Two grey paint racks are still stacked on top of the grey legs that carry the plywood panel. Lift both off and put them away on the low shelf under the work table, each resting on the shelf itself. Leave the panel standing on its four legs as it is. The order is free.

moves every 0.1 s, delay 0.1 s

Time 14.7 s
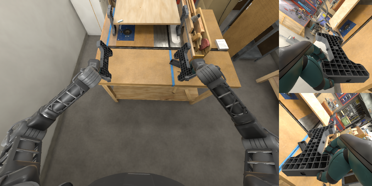C569 R588644339524596517500482598044t516517624i524576625m507577625r490543556e629613230 L437643338475594523506525403044t516482624i524424625m506423625r490457556e383616239

R476533465502497519500 L516535466501504483500
R476533465502496519500 L515535466501505482500
R476534466502497519500 L515535466500505482500
R477535467502498519500 L515535467499505482500
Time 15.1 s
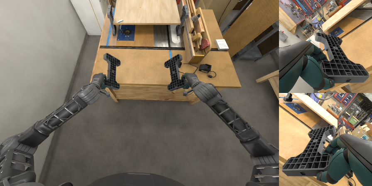C569 R577658324496598520500480598044t516517624i524576625m507577625r490543556e633614214 L445659324501597524506524403044t516482624i524424625m506423625r490457556e377616224

R478536467501498518500 L514536468498505483500
R479538468500499517500 L513538468498504483500
R479540470499500517500 L512540470498504483500
R480543471498501516500 L511541472497503484500e502504479
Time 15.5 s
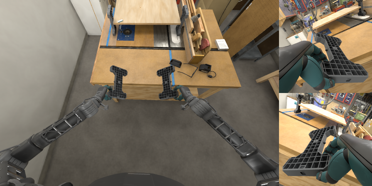C569 R566674309470593519504481598044t517517624i524576625m506577625r490543556e630618202 L452675310527594520505520402044t517483624i523424625m505423625r490457556e375616212

R482544472497502515500 L511542473496502484500t502458485m500520494
R483545473497502513500 L510544475496501485500
R484546474496503512500t502542485m499479493 L508546477496500487500
R485545477496503511500 L506545480496500488500
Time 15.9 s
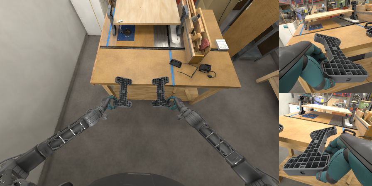C569 R558694297452586516510488599044t518517624i524576625m506576625r490543556e623625193 L457694298548587514506512401044t517483624i523424625m506424625r490457556e380622204

R486543480496503510500 L505542483495499489500
R489536484496503508500 L503535487496498492500t501458485
R492526488497502506500 L502525491497498495500
R496513494499501503500t500542485m500479493 L501513496499499497500
